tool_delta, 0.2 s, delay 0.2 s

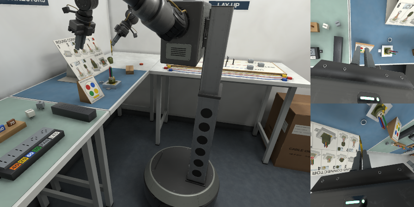R -270 194 1230, -59 75 -31, 47 -1 -88, 5. L -356 157 894, -37 91 18, 44 0 90, 13. Base. Camera 1292, 1 45 89, 100 -1 0

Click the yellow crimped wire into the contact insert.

R501499498500500500495 L501502500500500500501 B500500548
